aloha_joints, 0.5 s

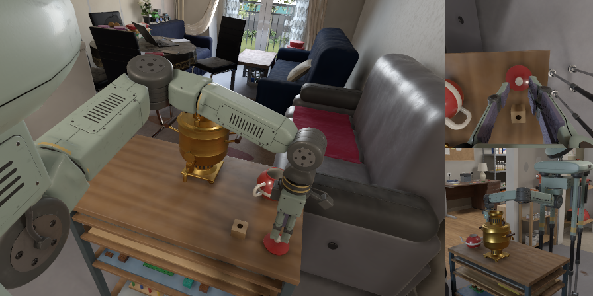R joints 9 105 99 105 78 78 -7, 466 -428 76, 0 0 -100, -97 26 0, 36. Torso joints 607. Base. Camera 54 -277 583, 83 3 -56, 8 -99 6
[0.157, 1.829, 1.731, 1.839, 1.356, 1.357, -0.118, 0.30, 0.607, 0.000, 0.000, 0.000]

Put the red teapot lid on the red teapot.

[0.164, 1.791, 1.778, 1.839, 1.405, 1.319, -0.125, 0.30, 0.607, 0.000, 0.000, 0.000]
